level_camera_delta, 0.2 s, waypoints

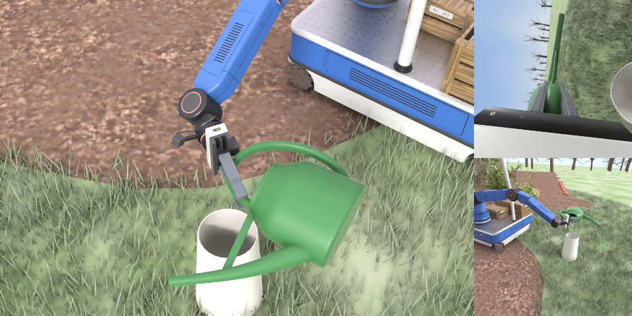R 7 1133 867, 36 8 -93, 0 100 9, 26. Camera 1618, 0 76 66, 100 0 0

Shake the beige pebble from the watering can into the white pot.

R513498503509494512474
